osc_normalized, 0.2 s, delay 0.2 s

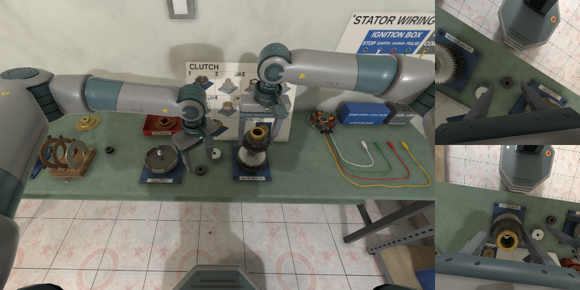R 542 -126 896, 0 0 -100, 2 100 0, 89. L 507 63 817, 0 0 -100, -63 78 0, 74. Base. Head 0 50. Camera 134 -1 1362, 64 0 -77, 0 -100 0

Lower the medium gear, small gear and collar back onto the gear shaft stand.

[0.000, 0.007, -0.053, 0.000, 0.000, 0.000, -0.22, -0.006, -0.007, -0.099, 0.000, 0.000, 0.000, 0.06, 0.000, 0.000, 0.000, 0.000, 0.000]
